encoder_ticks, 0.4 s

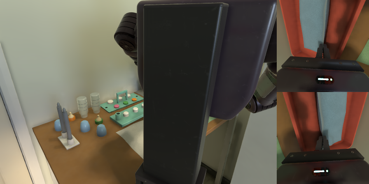R joints 37 -5 -38 53 7 -69 -43, 663 -33 28, 42 -13 -90, 86 -27 44, 2. L joints 43 6 -25 46 -34 -52 -55, 708 115 29, 42 -13 -90, -86 26 -44, 2. Torso joints 748. Base. Camera -460 -102 556, 79 45 -41, 49 -87 -1
2468,1993,1619,2651,2125,1258,1561,2,2540,2121,1763,2570,1666,1461,1428,2,748,0,0,2048

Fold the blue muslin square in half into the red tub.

2469,1993,1618,2651,2125,1256,1561,36,2538,2121,1764,2573,1664,1458,1430,36,748,0,0,2048
